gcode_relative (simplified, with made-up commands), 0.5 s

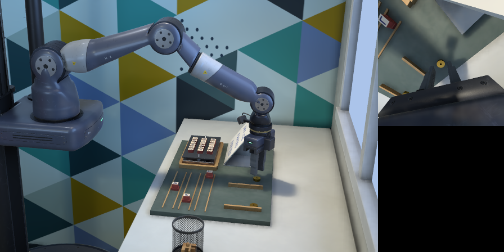R 698 15 54, -1 0 -100, 46 89 0, 32. Base. Camera 736 -1555 785, -15 92 -36, 99 17 2

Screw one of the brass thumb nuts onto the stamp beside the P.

G91 G1 X-0.6 Y-0.3 Z-24.2
